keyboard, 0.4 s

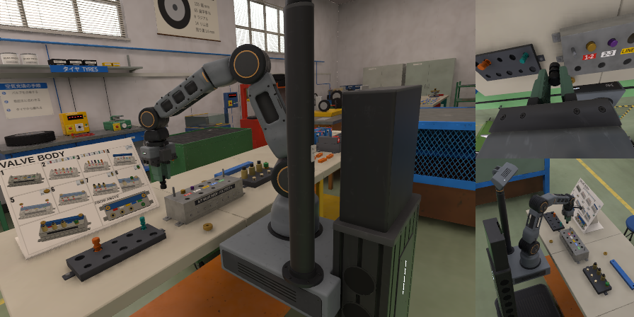R -266 248 830, -1 100 0, 67 1 75, 20. Base. Camera 1262, -2 24 97, 100 7 0

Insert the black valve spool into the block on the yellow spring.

> d59 r4 w72 x20
